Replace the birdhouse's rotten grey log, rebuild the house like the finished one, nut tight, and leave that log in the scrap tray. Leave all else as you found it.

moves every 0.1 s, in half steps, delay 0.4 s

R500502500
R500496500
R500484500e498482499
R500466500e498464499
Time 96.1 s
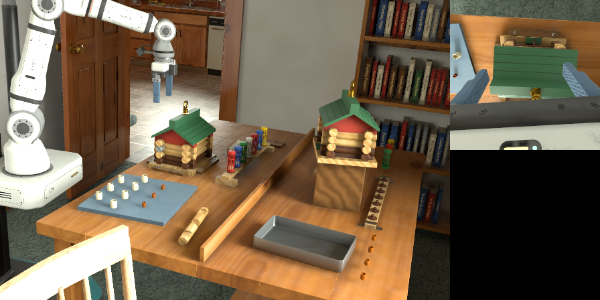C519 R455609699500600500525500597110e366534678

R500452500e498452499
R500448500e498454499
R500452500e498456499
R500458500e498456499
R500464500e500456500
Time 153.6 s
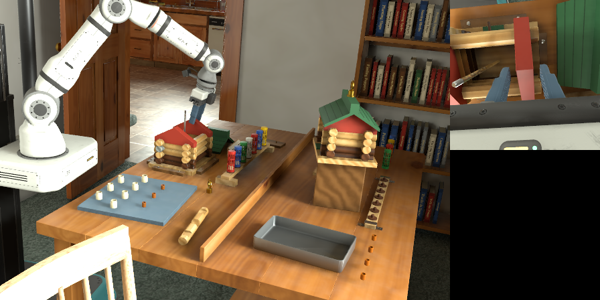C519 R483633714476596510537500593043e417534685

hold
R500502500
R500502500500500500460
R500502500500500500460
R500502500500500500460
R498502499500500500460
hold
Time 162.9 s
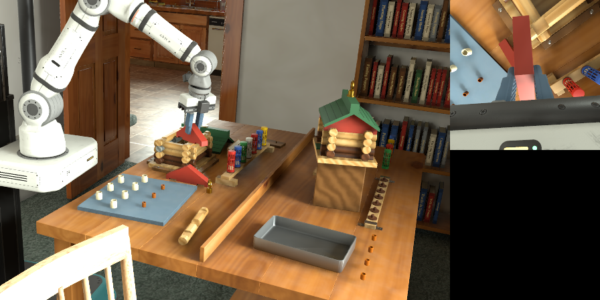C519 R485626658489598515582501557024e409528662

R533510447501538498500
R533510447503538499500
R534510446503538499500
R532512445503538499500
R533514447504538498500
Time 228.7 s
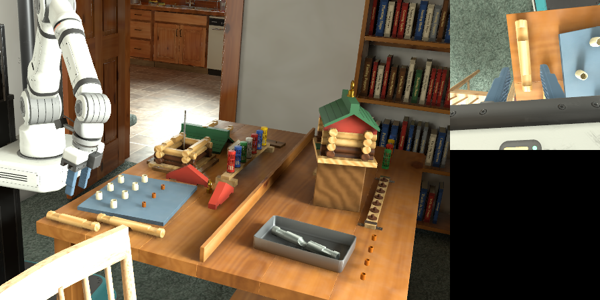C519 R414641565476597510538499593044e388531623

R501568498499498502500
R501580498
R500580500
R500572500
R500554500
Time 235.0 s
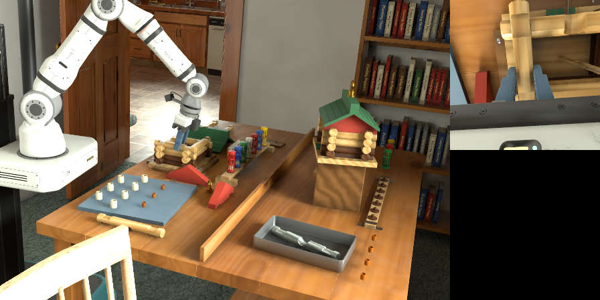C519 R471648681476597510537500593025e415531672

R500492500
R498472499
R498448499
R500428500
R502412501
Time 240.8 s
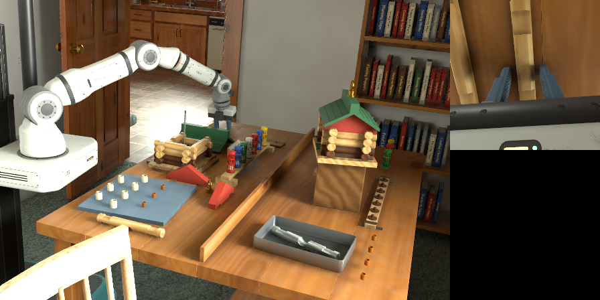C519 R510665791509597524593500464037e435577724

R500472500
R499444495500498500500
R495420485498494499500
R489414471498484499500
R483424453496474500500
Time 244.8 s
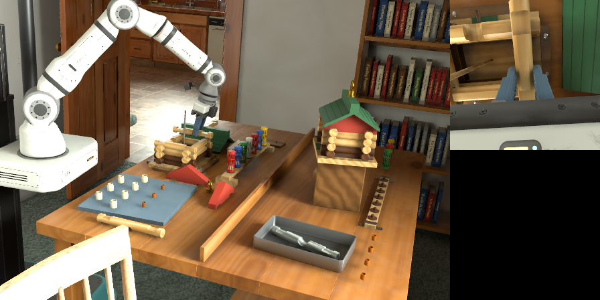C519 R485645714476597509538500593024e423539687

hold
R500506500500500500520
hold
hold
hold
hold
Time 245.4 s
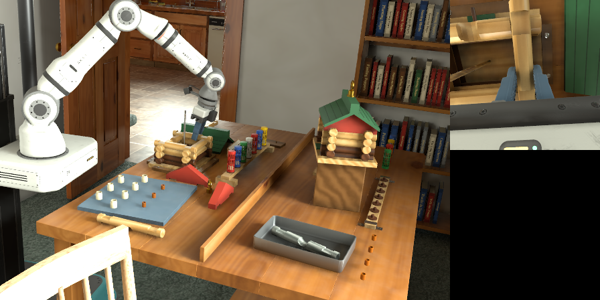C519 R485648714476597509538500593024e424540687

R500502500
R500500500
R500482500
R500460504500502500500
R501446519498510499500
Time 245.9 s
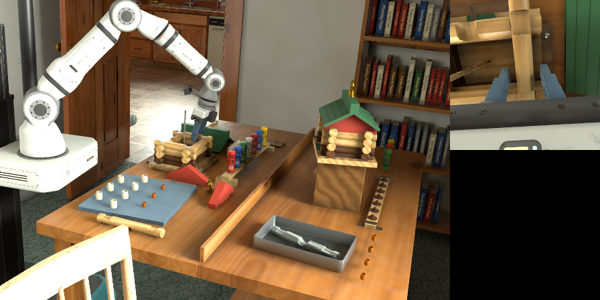C519 R485648714476597510538500593044e424540687

R503446539498518496500
R504464560498528496500
R508482574498536496500
R509498579497540498500
R508504581497540498500
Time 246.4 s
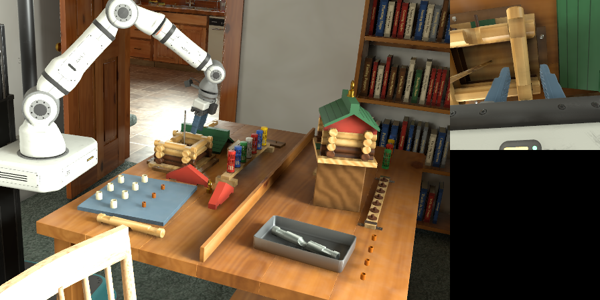C519 R485640716477597510542501591044e422538687

R506506580498538496500
R506508580498538496500
R506510580499540497500
R506508580499540497500
R506508580500540496500
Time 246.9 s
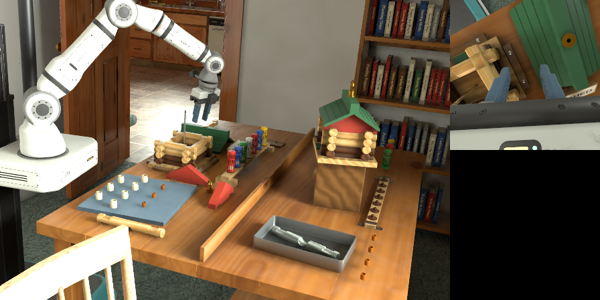C519 R487637735483598513568502573044e419538694

R506508580502540497500
R506508580501540498500
R509508579501540498500
R508508581503540499500
R506508580504540498500
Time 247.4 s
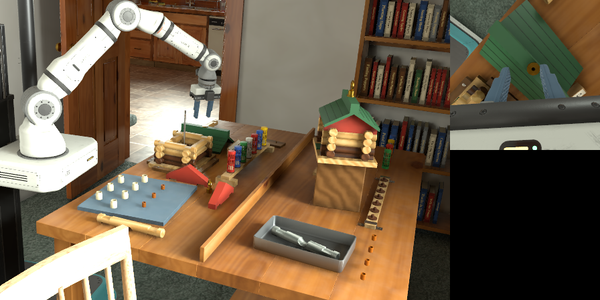C519 R488638756491598516589500545044e420542703

R507506578504540498500
R506508580505540499500
R508508581505540499500
R508508581504540500500
R506508580506538501500
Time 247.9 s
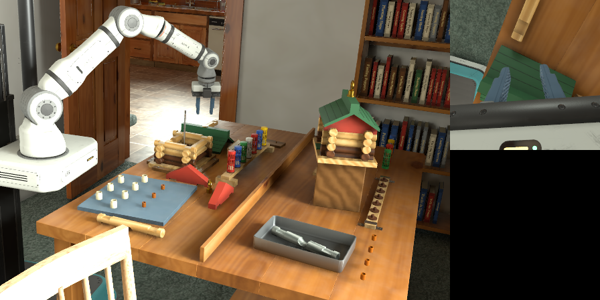C519 R490640776499598519599499511044e421548712

R507508576507538500500
R507506564507532500500
R503504550505524499500
R504504525503514499500
hold
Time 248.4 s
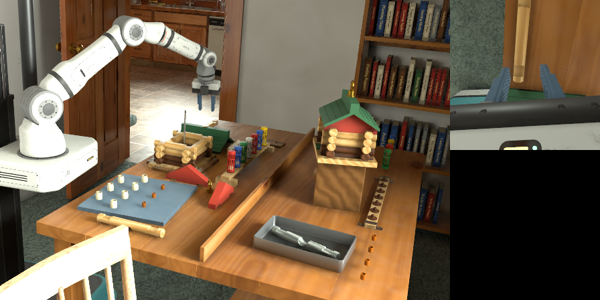C519 R492641797506597522597499477044e422557723

R500502500
hold
R498504499
R495520493
R491540483
R488564477500498500500
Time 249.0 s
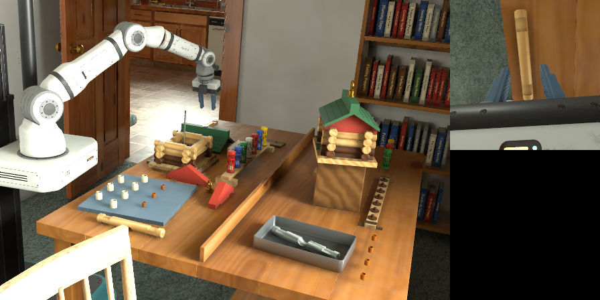C519 R492642805510597524593500462044e422562728

R489576475
R492580482
R496574491
R498558496
R498538499
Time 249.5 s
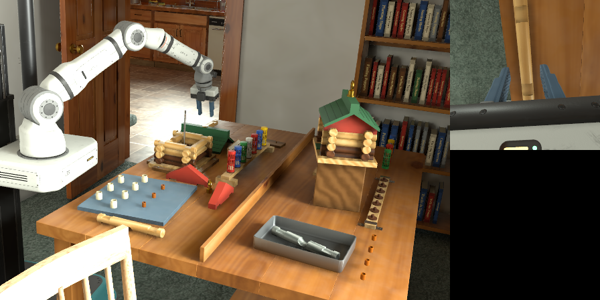C519 R491651802510597524593500463044e422562728

R500518500
hold
hold
hold
R500502500
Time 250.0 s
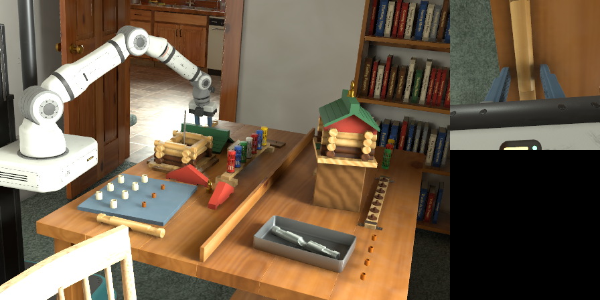C519 R490665800510597524593500463044e424566729

R500502500500500500460
R500502500500500500460
R500502500500500500460
R500502500500500500462
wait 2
R500498500
R500480500
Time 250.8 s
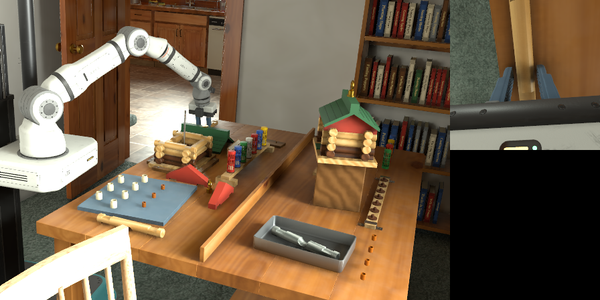C519 R490665800510597524593500463030e424566729

R499458497
R497430485
R496416467
R497412442
R496422424
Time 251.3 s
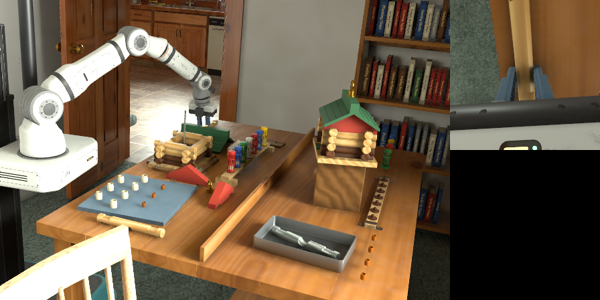C519 R490664800510597524593500463024e424566729

R493436408
R491446400
R491454395
R493456394
R494458392
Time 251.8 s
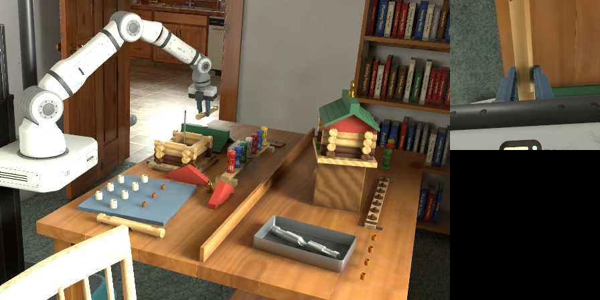C519 R489644790510597524593500463024e419551719

R494458392
R493458394
R493458394
R493458394
R493458394
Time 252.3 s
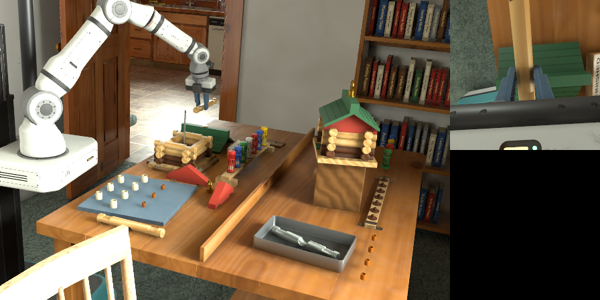C519 R488631763510596524593500463024e411536703

R493458394
R493458394
R493458394
R494460395
R494462392
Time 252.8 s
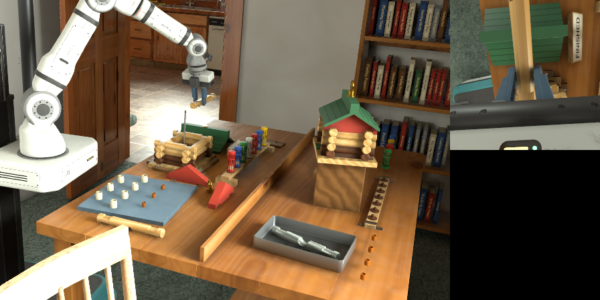C519 R486620736510596524593500463024e402526688

R494468392
R493492394
R493524401
R495566425499502502500
R498596455
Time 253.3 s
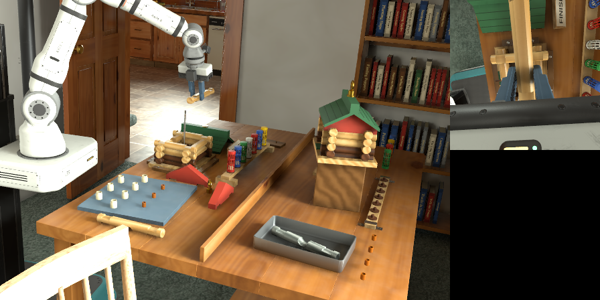C519 R485609709510596525593500463024e393521676

R499612481
R499608495
R498586499
R500562500
R500534500
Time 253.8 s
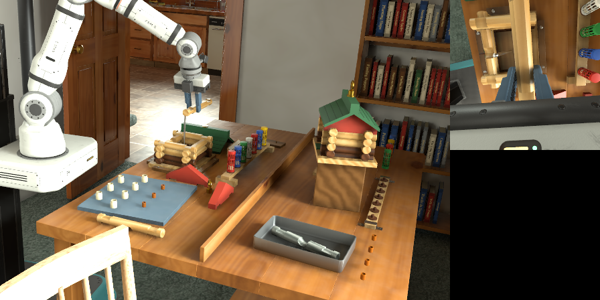C519 R483618687509597524593501462024e394521670

hold
hold
hold
hold
R503516502
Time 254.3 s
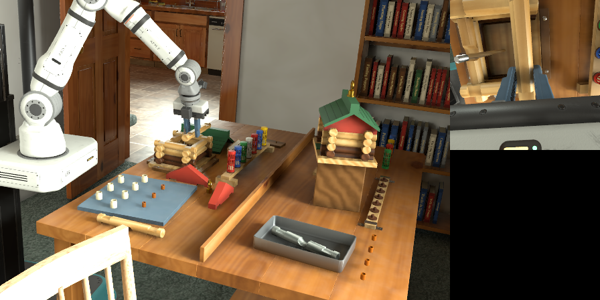C519 R483637687509597524593500462024e404525670

R503532502
R503536502
R502528501
R500522500
R500520500
hold
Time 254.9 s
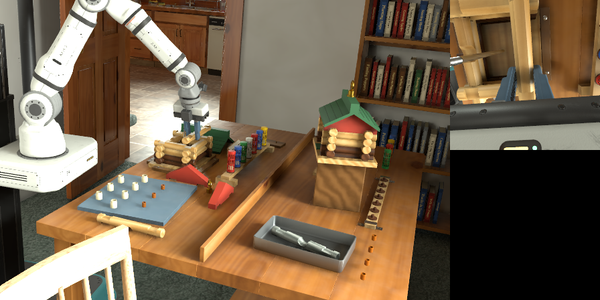C519 R484640687509597524593500462024e406526670

R498506499
hold
R500506500500498500500
hold
hold
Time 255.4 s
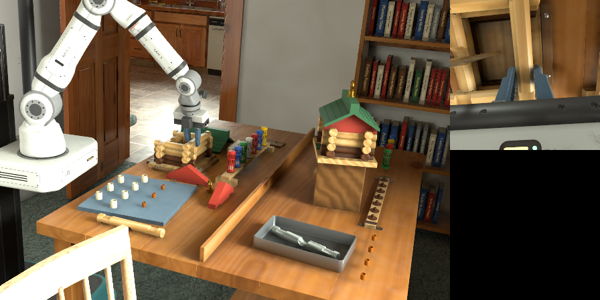C519 R484645687510597524593500462024e409527671

R500506500500500500520
hold
hold
hold
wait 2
R500498500
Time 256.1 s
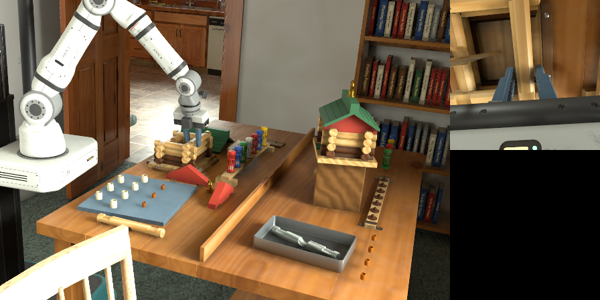C519 R484646687509597524593500463034e409528670

R498482499
R498462496
R494448483498494499500
R492446463497486498500
R484462433496476500500
R475482411495468501500
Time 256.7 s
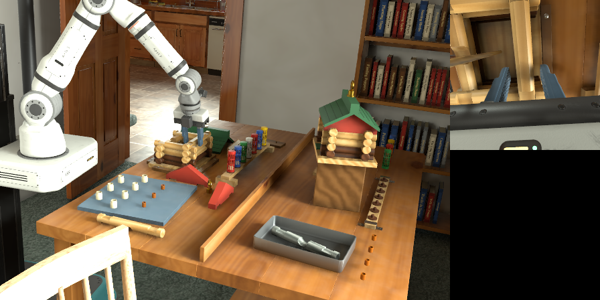C519 R484643687510597524593500463044e408527670

R473500399495462501500
R473506399495462501500
R472510398495462501500
R472512398496462500500
R473512399496462500500
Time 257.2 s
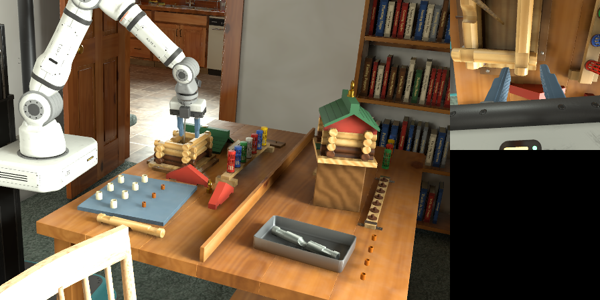C519 R480633672506597522598499481044e401524666

R473510399495462501500
R474510397496462502500
R472510398497462501500
R473510396497462501500
R473510399497462501500
